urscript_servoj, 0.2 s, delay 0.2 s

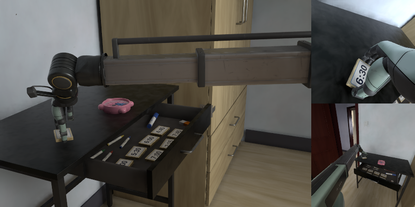R joints -67 89 227 200 -35 -76 72, 479 779 131, 0 0 -100, 100 0 0, 70, tips 15 6 124, 24 92 125, 6 92 125, -10 42 56. Torso joints 496. Camera -449 830 521, 89 -33 -33, -35 -94 -2
servoj([-1.1735, 1.5488, 0.227, 0.200, -0.6063, -1.3199, 1.2626])
rq_move(68)
set_thumb([0.015, 0.006, 0.124])
set_index([0.024, 0.092, 0.125])
set_middle([0.006, 0.092, 0.125])
set_ring([-0.010, 0.042, 0.056])
set_torso([0.496])

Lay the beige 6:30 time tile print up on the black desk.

servoj([-1.1738, 1.5245, 0.227, 0.201, -0.6154, -1.2941, 1.2817])
rq_move(106)
set_thumb([0.016, 0.020, 0.124])
set_index([0.023, 0.086, 0.126])
set_middle([0.006, 0.084, 0.124])
